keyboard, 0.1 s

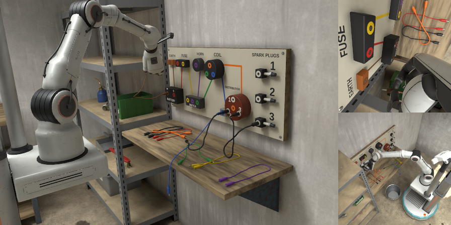R -83 183 1755, -9 15 98, 11 98 -14, 0, tips 24 53 153, 26 79 160, 9 64 89, -15 61 79, -32 60 72. Base. Camera 1315, -2 26 97, 100 7 0

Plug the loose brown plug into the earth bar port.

-
